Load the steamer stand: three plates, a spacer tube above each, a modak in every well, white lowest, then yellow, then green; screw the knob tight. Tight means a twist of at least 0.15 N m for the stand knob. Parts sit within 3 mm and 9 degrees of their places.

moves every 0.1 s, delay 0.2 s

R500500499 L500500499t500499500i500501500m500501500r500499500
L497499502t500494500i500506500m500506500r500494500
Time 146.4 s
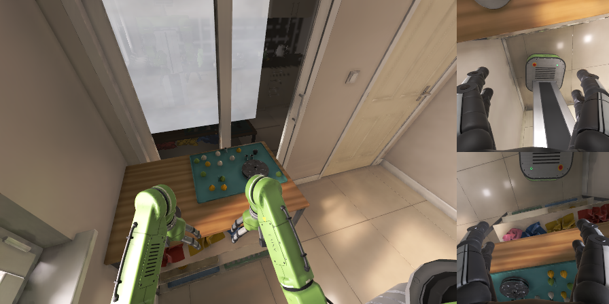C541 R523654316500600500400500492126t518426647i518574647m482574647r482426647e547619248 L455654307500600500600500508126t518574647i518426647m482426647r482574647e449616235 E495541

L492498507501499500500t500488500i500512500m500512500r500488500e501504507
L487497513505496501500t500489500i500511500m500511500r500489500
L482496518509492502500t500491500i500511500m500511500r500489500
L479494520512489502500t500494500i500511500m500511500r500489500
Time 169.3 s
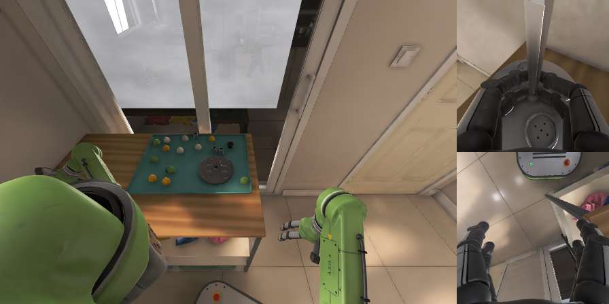C546 R563652294500600500409500542126t518426647i518574647m482574647r482426647e551617223 L321651334428555459450500587000t518507642i518496641m482484645r482517645e420620304 E525546

hold
Lm500524489r500476489
Lt500498499i500503499m500517493r500483493
Lt500508503i500491504m500504499r500496499
Lt500515504i500482506m500494501r500505501
Lt500514504i500482505m500493501r500507501
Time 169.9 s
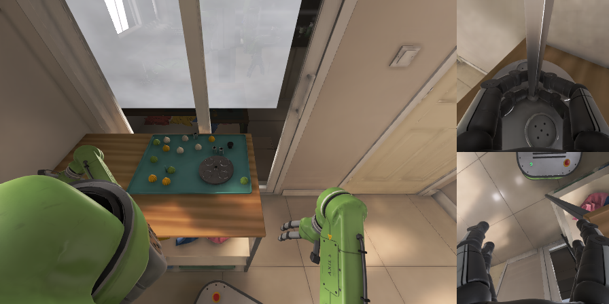C546 R563652294500600500409500542126t518426647i518574647m482574647r482426647e551617223 L321653334428556459450500587000t518508642i518496641m482483645r482517645e420620304 E525546

Lm500493501r500507501
Lm500497501r500503501
Lt500501500m500499500
hold
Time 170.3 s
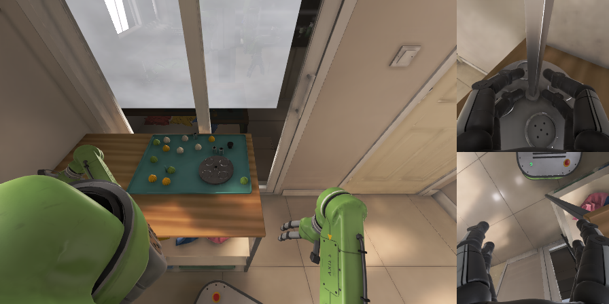C545 R563652294500600500409500542126t518426647i518574647m482574647r482426647e551617223 L321653335428555459450500587028t518523647i518478646m482477646r482523646e420620304 E525546

hold
L504494501500501500500
L510488504500502500500
L522483510500505500500
L534480517500509500500
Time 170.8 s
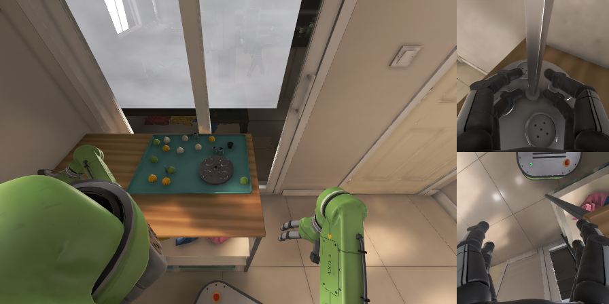C546 R563652294500600500409500542126t518426647i518574647m482574647r482426647e551617223 L321652335427556459451500587031t518523647i518477647m482476647r482524647e420620304 E525546

L542482523500512500500
L544486526500513500500
L544491529499513500500
L543495531499514500500
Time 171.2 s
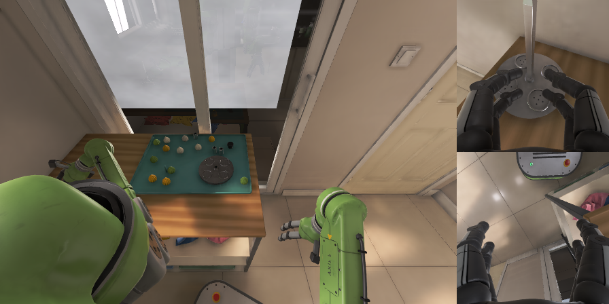C545 R563652294500600500409500542126t518426647i518574647m482574647r482426647e551617223 L334645343423556469462499593031t518523647i518477647m482476647r482524647e429625302 E525546

L543498533500514500500
L543500533500514500500
L542500533500514500500
L542501534500514500500
